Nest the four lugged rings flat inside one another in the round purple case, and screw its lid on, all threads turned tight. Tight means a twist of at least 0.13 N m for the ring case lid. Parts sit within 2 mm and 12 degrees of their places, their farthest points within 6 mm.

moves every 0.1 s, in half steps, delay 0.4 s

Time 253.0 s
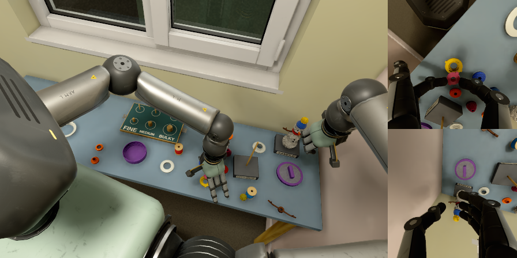C555 R604654346527593525404526506025t500478645i523520647m500520647r477520647e588578257 L521704342500600500456500590019t500520629i523408638m500484630r477408638e457605365

hold
L496512499498502499500
L493526499497506497500
L493534499497506497500
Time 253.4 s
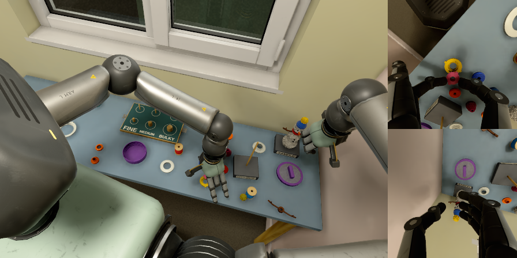C555 R604654346527593525404526506025t500478645i523520647m500520647r477520647e588578257 L521704342500600500456500590019t500519629i523407637m500483631r477407637e457605365

L493532499498506499500
L496526499498504499500
L496518499498504499500
L497510500
Lm500504499
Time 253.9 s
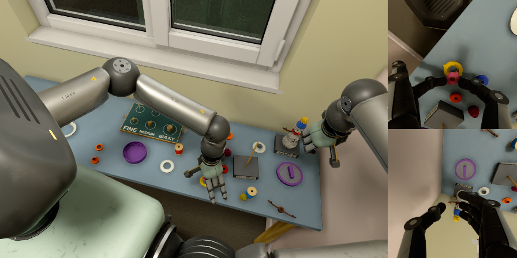C555 R604654346527593525404526506025t500478645i523520647m500520647r477520647e588578257 L520710342501600498460502591019t500519629i523407637m500483631r477407637e456609366

L498500499
hold
hold
hold
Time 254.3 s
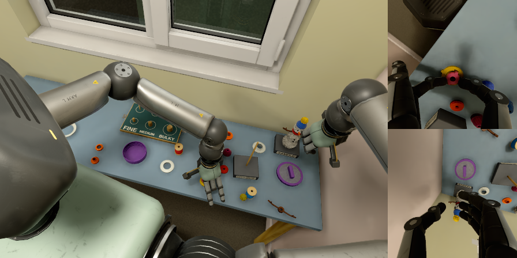C555 R604654346527593525404526506025t500478645i523520647m500520647r477520647e588578257 L520714342501600497462503592019t500519629i523407637m500483631r477407637e456611366

hold
L498498499500498500500
L498500499500496500500
L497504497
L498506499
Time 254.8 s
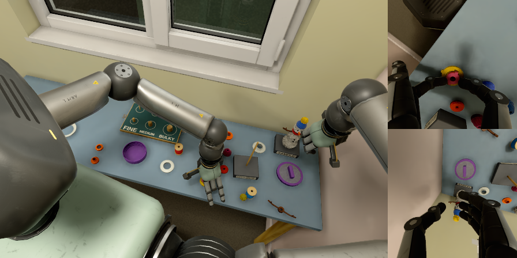C555 R604654346527593525404526506025t500478645i523520647m500520647r477520647e588578257 L520714342501600497462503592018t500520629i523407637m500484632r477407637e456611366

L498504499
Lt500499499m500503498
Lt500499500i500499499m500501500r500499499
Lt500501500i500499500m500499500r500499500
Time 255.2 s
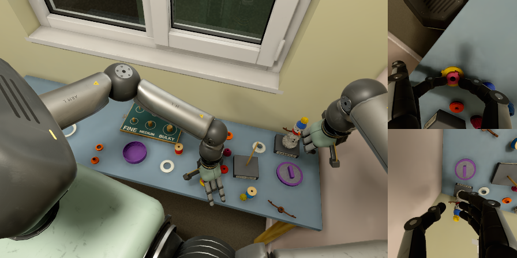C555 R604654346527593525404526506025t500478645i523520647m500520647r477520647e588578257 L520715342501600497460503592018t500520629i523407637m500484632r477407637e456611365

L496498499
L496494499t500502500i500499499m500498500r500499499
L498490499m500498500e505488497
L498484499i500496497m500498500r500496497
L497470500502490501500t500504500i500493495m500495499r500493495
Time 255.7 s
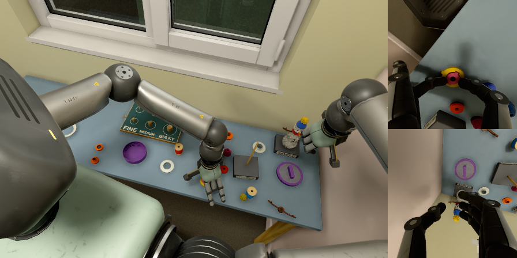C555 R604654346527593525404526506025t500478645i523520647m500520647r477520647e588578257 L520715342501600497460503592019t500520629i523408638m500484631r477408638e456612365

L497460500502478501500t500508501i500492494m500492500r500492494
L498458499502470501500t500511501i500494495m500490499r500494495
L497462497502468501500t500512503m500489501
L497470497502474501500t500508502i500498498r500498498e501480498
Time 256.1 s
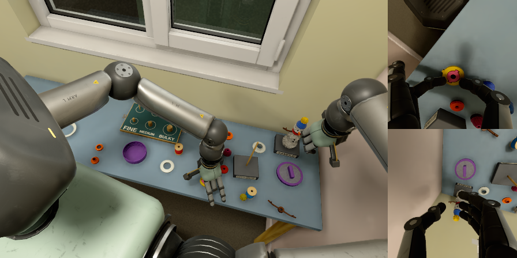C555 R604654346527593525404526506025t500478645i523520647m500520647r477520647e589577257 L520713341501600498459503591022t500521629i523406636m500481631r477406636e456609366

L498476499502480501500t500504501e508468494
L498482499502486501500
L498486499500488500500i500497497r500497497
hold
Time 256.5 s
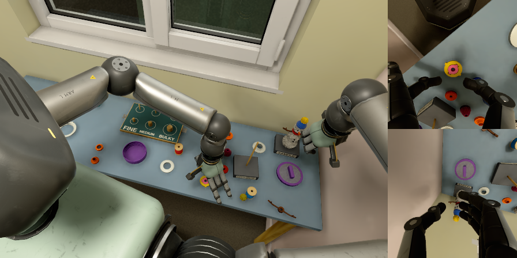C555 R604654346527593525404526506025t500478645i523520647m500520647r477520647e589577257 L520705342501600499443501582041t500530630i523399631m500472631r477400631e456606366

L497496500
hold
hold
hold
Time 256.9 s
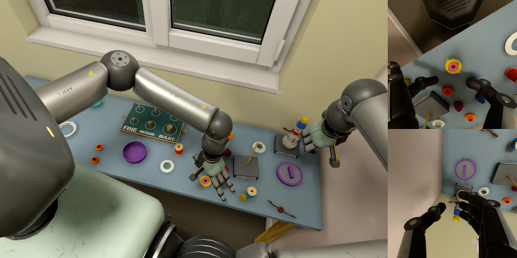C555 R604654346527593525404526506025t500478645i523520647m500520647r477520647e589577257 L520701341500600500433500574049t500534631i523400631m500468632r477400631e456602366

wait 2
L496508499
L496518499
L497532497
L497544497
L496548499
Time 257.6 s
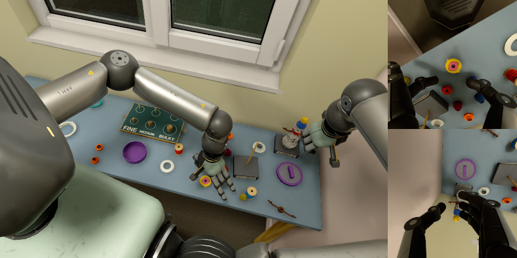C555 R604654346527593525404526506025t500478645i523520647m500520647r477520647e589577257 L520701341500600500432500574049t500534631i523400631m500468632r477400631e456602366

L496544499
L498532499501500498500
L498518499
L497508497
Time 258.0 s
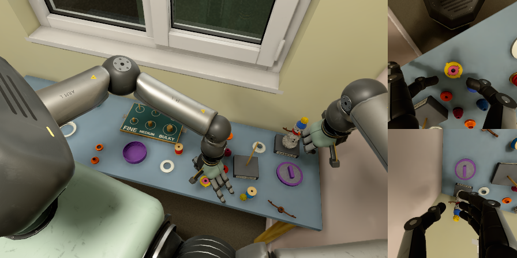C555 R604654346527593525404526506025t500478645i523520647m500520647r477520647e589577257 L520708341500600500432500574049t500534631i523400631m500468632r477400631e457606365

hold
L497498500
Lt500499498i500498498m500501499r500498498
Lt500495498m500505499
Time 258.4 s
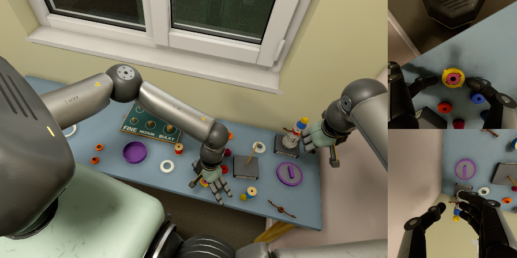C555 R604654346527593525404526506025t500478645i523520647m500520647r477520647e589577257 L520716341500600500432500574049t500534631i523400631m500468632r477400631e457611364

hold
Lr500497497
Lt500497500i500497497m500505500
Lt500495500m500505500
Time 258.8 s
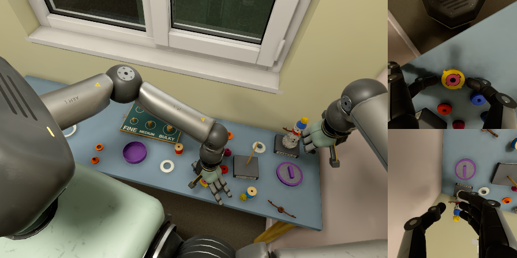C555 R604654346527593525404526506025t500478645i523520647m500520647r477520647e589577257 L520716341500600500432500574049t500534630i523400631m500468632r477400631e457611364

Lt500494500m500505500
Lt500499500m500502499
Lt500499499i500498499m500504498r500499499
Li500501500r500501500
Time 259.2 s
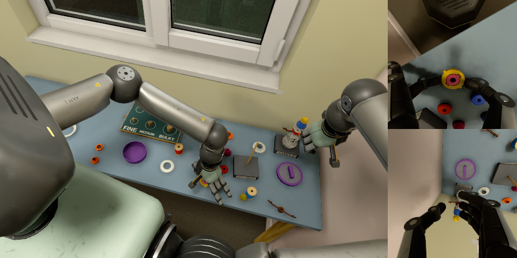C555 R604654346527593525404526506025t500478645i523520647m500520647r477520647e589577257 L520716341500600500432500574040t500530629i523401632m500473631r477401632e457611364

Lt500498499i500502501m500504499r500501501
Li500504503r500501500
Li500505504r500499499
L498498499
L498486499i500505503r500504503
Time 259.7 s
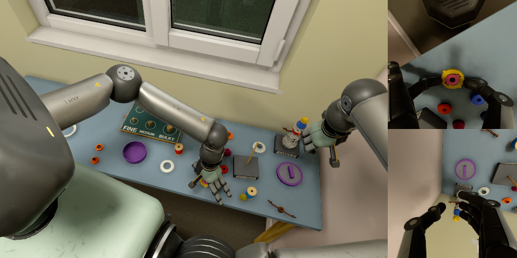C555 R604654346527593525404526506025t500478645i523520647m500520647r477520647e589577257 L520716341500600500432500574037t500529629i523401632m500475630r477402634e457611364

L497470497
L496446499
L493426502e495452512
L481414510507500495500
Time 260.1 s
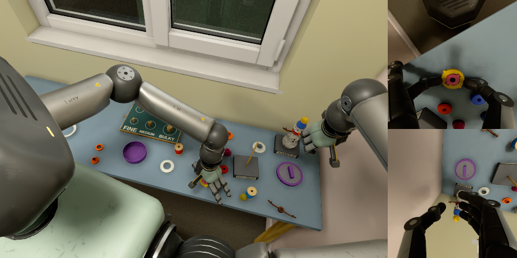C555 R604654346527593525404526506025t500478645i523520647m500520647r477520647e589577257 L520716341500600500432500574036t500529629i523406636m500475630r477404634e457611364

L465412523515498492500e464424533
L442434540518498489500e451428537
L425458554518498489500e429446547
L414476561518498489500e422464546
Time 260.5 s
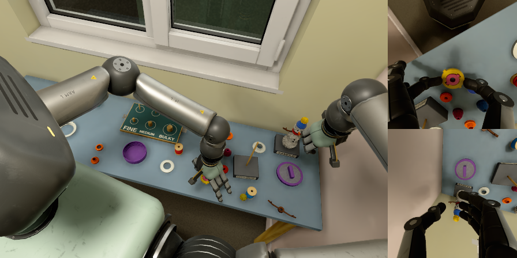C555 R604654346527593525404526506025t500478645i523520647m500520647r477520647e589577257 L519705341501600500432500574036t500529629i523409638m500475631r477408637e456605366

L413486563518498489500
L414488564516498487500
L413490563515498489500
L413490563512498492500
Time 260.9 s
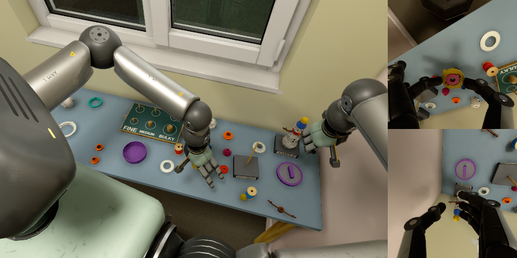C555 R604654346527593525404526506025t500478645i523520647m500520647r477520647e589577257 L506690352510599514431497573036t500529629i523409638m500475631r477408638e440588378

L412490564512498492500e397486523
L413492565511496493500e394496517
L414494564510498495500e379514513
L413496563507498495500e371516504
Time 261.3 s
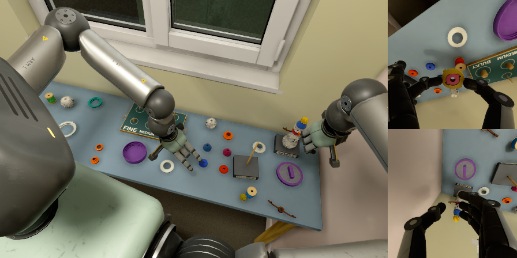C555 R604654346527593525404526506025t500478645i523520647m500520647r477520647e589577257 L490688364518595524430495571036t500529629i523409638m500475631r477408638e424586384

L412496564e370512492
L413496565501498498500e374512482
L413498565e377510472
L413500565500498500500e392512466
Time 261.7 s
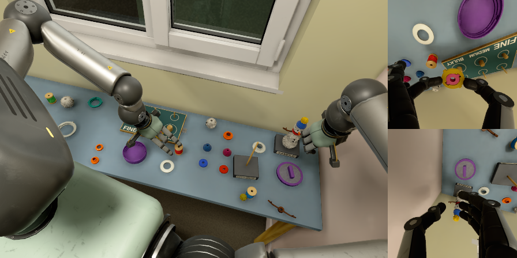C555 R604654346527593525404526506025t500478645i523520647m500520647r477520647e589577256 L471686378522592532428493570036t500529629i523409638m500475631r477408638e399586388

L414502564496496502500e402510461
L413504565495496503500e417510461
L415504567493498505500e433510464
L416504565489498507500e455502472
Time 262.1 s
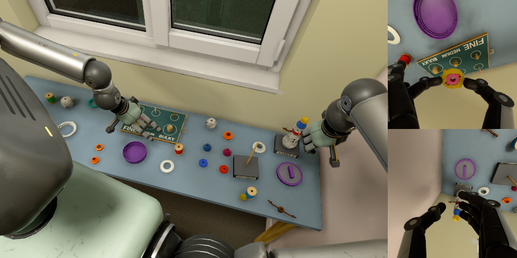C555 R604654346527593525404526506025t500478645i523520647m500520647r477520647e589577256 L453686393523591533427494569036t500529629i523409638m500475631r477408638e371588385

L416506565488498508500
L417508564488498508500
L417510564487498510500
L417510564485498511500
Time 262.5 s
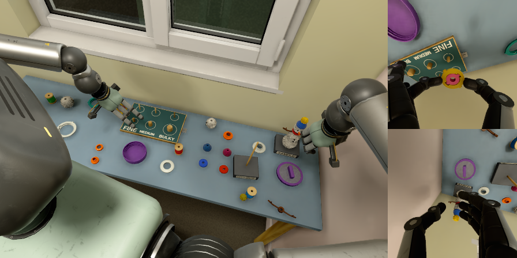C555 R603654346527593525404526506025t500478645i523520647m500520647r477520647e589578257 L432687409520594529426495567036t500529629i523409638m500475631r477408638e349590374

L419510565484498513500
L419518565481498513500e542494528
L425528560481498513500e551496533
L447540544485498511500e555512534
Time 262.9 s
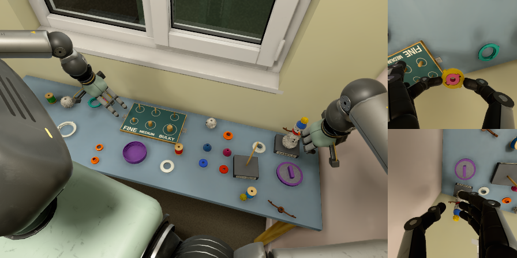C555 R603654346527593525404526506025t500478645i523520647m500520647r477520647e589578257 L413690423514597519426497567036t500529629i523409638m500475631r477408638e346591372

L468550525489498509500e551530530
L485544511494498508500
L496530502496498505500
L500514497
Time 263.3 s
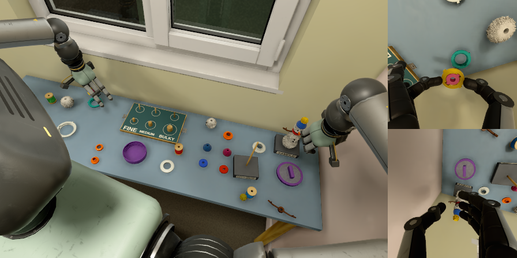C555 R603654346527593525404526506025t500478645i523520647m500520647r477520647e589577257 L398694435506600507425500566036t500529629i523409638m500475631r477408638e353591377

L500502497
hold
hold
hold
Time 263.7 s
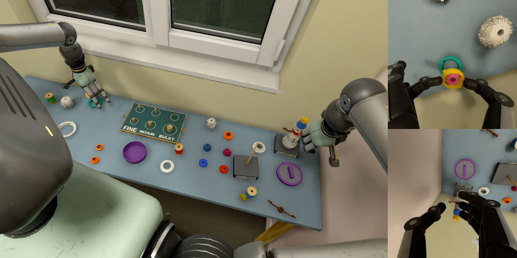C555 R603654346527593525404526506025t500478645i523520647m500520647r477520647e589578256 L394703439500600500424500565036t500529629i523409638m500475631r477408638e361596381

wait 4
L500498497
hold
L501498498
hold
hold
hold
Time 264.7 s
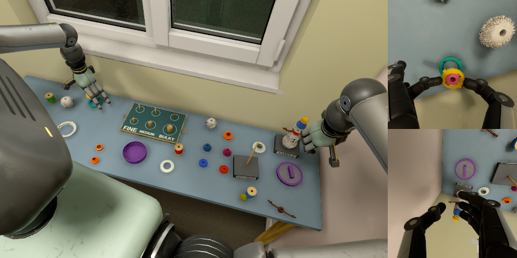C555 R603654346527593525404526506025t500478645i523520647m500520647r477520647e589578256 L394704439500600500424500565036t500529629i523409638m500475631r477408638e361596381

L501514496500502500500
L502528494
L502534494500502500500
L503534497501504498500e507530504
L503528497
L500520497
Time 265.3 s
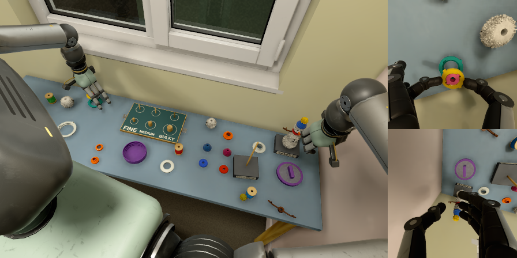C555 R603654346527593525404526506025t500478645i523520647m500520647r477520647e589578256 L394705439500600500424500566036t500529629i523409638m500475631r477408638e361597382

L501510498
L500504497
hold
hold
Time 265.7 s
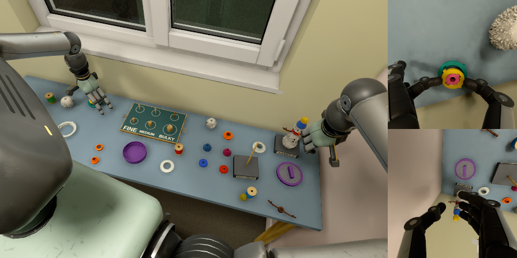C555 R603654346527593525404526506025t500478645i523520647m500520647r477520647e589577256 L395712438501600500426500567036t500529629i523409638m500475631r477408638e362602382

hold
hold
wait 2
L498500499
L498502499
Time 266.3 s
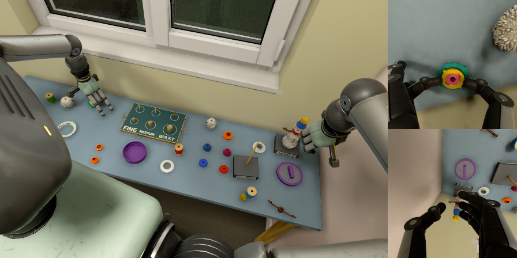C555 R603654346527593525404526506025t500478645i523520647m500520647r477520647e589577256 L395714438501600501426500567036t500529629i523409638m500475631r477408638e363603382

L500504497
L501504498
Lm500502500
L498498499t500499500m500501500
Lt500501500m500499500
L498496499
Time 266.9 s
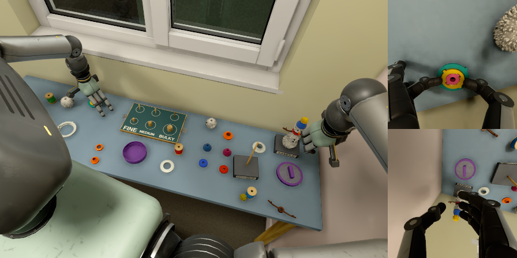C555 R603654346527593525404526506025t500478645i523520647m500520647r477520647e589577256 L395715438501600501426500567036t500529629i523409638m500475631r477408638e363603382

L500494497t500502500
L500490497t500504500i500496497m500496500r500496497
L498486499t500503500i500492495m500496500r500493495
L498468499t500502500i500492495r500492493
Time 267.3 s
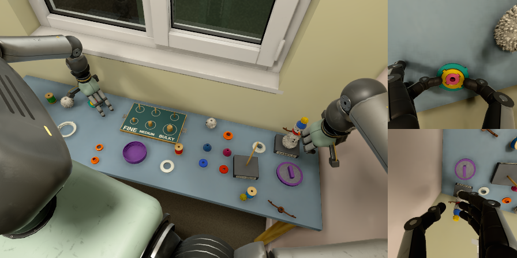C555 R603654346527593525404526506025t500478645i523520647m500520647r477520647e589577256 L395715438501600500426500567037t500529629i523409638m500474631r477408638e363603382

L500452497499498502500i500493495r500494495
L500450497i500496496r500497497
L500460497500498500500r500497498
L498472499500498500500i500497497
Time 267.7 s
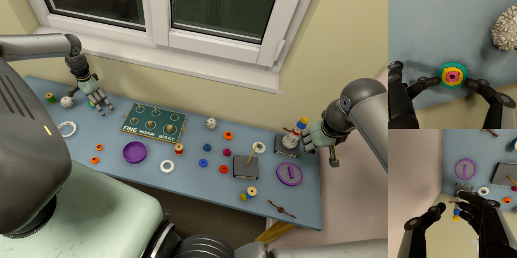C555 R603654346527593525404526506025t500478645i523520647m500520647r477520647e589577256 L395713438501600501426500567043t500532629i523404634m500471631r477403634e363602382

L498480499r500496496
Li500496496
L500494497i500496496
hold
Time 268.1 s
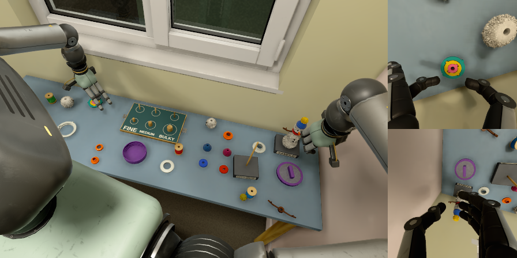C555 R603654346527593525404526506025t500478645i523520647m500520647r477520647e589577256 L395703438500600500425500566044t500532629i523401633m500470631r477401632e360598381

hold
hold
Lt500501502m500498502
Lt500510510m500489509
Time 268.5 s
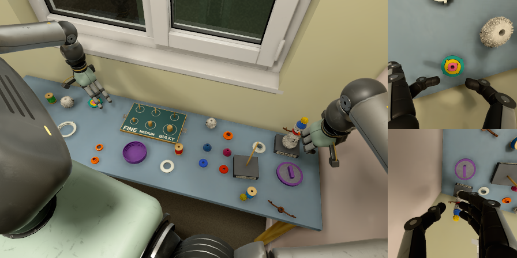C555 R603654346527593525404526506025t500478645i523520647m500520647r477520647e589577256 L395701438500600500425500566044t500532629i523401632m500470631r477398629e360597381

Lt500526517m500473516
Lt500535515m500467514
Lt500531507m500472507
Lt500520501m500481501
Lt500512498m500490499
hold
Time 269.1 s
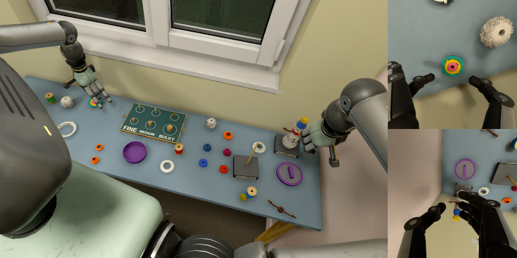C555 R603654346527593525404526506025t500478645i523520647m500520647r477520647e589577256 L395701438500600500425500566077t500547642i523401632m500452644r477398629e360597381

hold
Lt500497500i500496497m500503500
Lt500493500m500507500
Lt500490500m500510500
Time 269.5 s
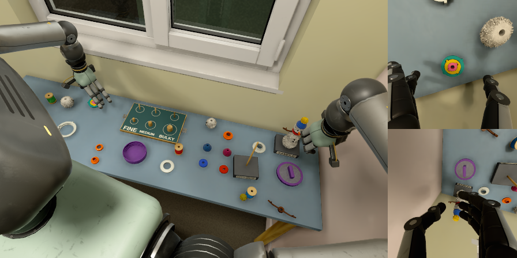C555 R603654346527593525404526506025t500478645i523520647m500520647r477520647e589577256 L395701438500600500425500566126t500574645i523401632m500427647r477398629e360597381

Lt500489500m500510500
Lt500491499m500510499
Lt500492499m500511499
Lt500494500m500511500
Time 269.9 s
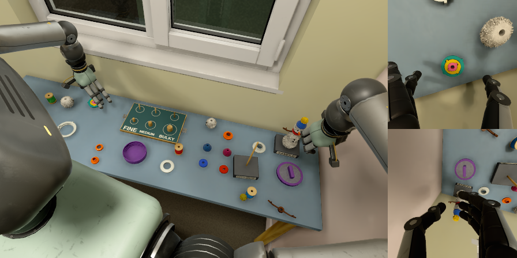C555 R603654346527593525404526506025t500478645i523520647m500520647r477520647e589577256 L395701438500600500425500566118t500569645i523398630m500433647r477398629e360597381

Lt500494500m500511500
Lt500493500m500511500
Lt500492500m500511500
Lt500491500m500511500
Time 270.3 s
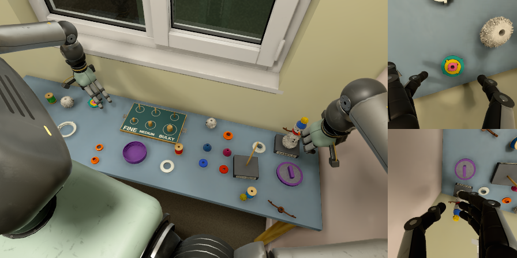C555 R603654346527593525404526506025t500478645i523520647m500520647r477520647e589577256 L395701438500600500425500566097t500560645i523397629m500445646r477398629e360597381

Lt500491500m500511500
Lt500491500m500505500
Lt500491500m500505500
Lt500491500
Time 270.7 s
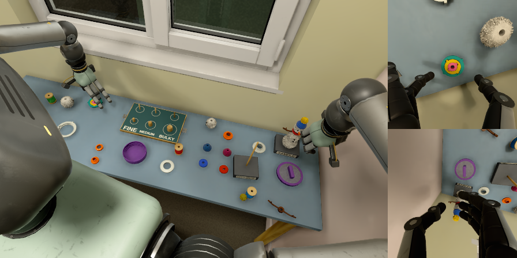C555 R603654346527593525404526506025t500478645i523520647m500520647r477520647e589577256 L395701438500600500425500566078t500553645i523397629m500458647r477398629e360597381

Lt500492500
Lt500500499m500503500
Lt500497499i500502502m500508499r500502502
Lt500498500i500500499m500500499r500499500
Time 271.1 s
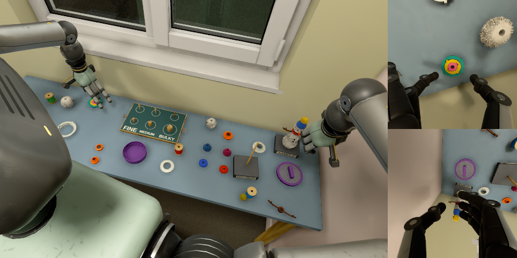C555 R603654346527593525404526506025t500478645i523520647m500520647r477520647e589577256 L395701438500600500425500566061t500544645i523397629m500465647r477398629e360597381

Lt500495500m500498500
hold
Li500496497
L500504497i500496496
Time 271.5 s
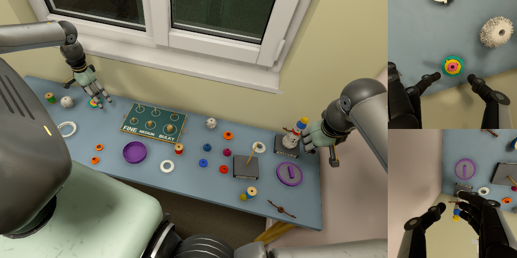C555 R603654346527593525404526506025t500478645i523520647m500520647r477520647e589577256 L395701438500600500425500566051t500539645i523398630m500471646r477398630e360597381

L500514497
L500528497500502500500i500499499
L500540497
L501540496500502500500
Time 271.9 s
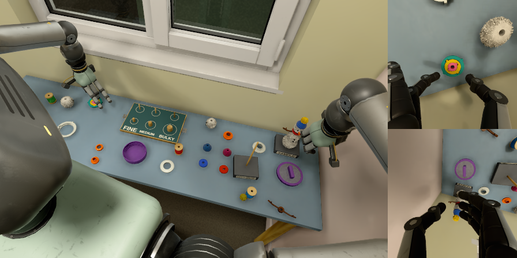C555 R603654346527593525404526506025t500478645i523520647m500520647r477520647e589577256 L395702438500600500425500566050t500536645i523399631m500467646r477398630e360597381

L501530496
L498518499
L498506499
L500502497
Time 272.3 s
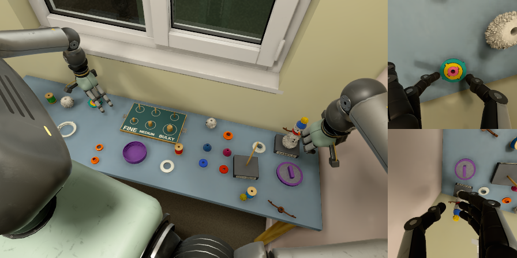C555 R603654346527593525404526506025t500478645i523520647m500520647r477520647e589577256 L395709438500600500425500566050t500535645i523397629m500467646r477399630e361600382

hold
hold
hold
L500500497
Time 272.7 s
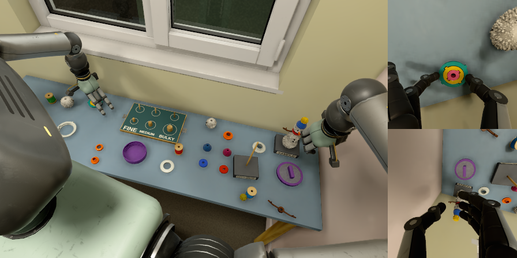C555 R603654346527593525404526506025t500478645i523520647m500520647r477520647e589577256 L395712438500600500426500567050t500535645i523397629m500467646r477399630e362602382

Lt500499500r500499499
L500500497t500495500
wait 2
Lt500495500
hold
Lt500495500
Lm500501500
Lt500495500m500501500
